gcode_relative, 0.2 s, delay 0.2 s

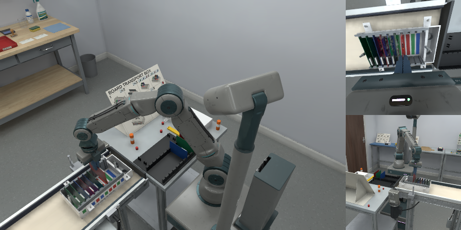R 480 321 192, 0 0 -100, 1 -100 0, 1. Base. Camera -246 622 1090, 51 -57 -65, -75 -67 -1

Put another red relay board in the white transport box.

G91 G1 X0.8 Y0.6 Z-20.5 A0.0 B0.0 C0.0 S0.0
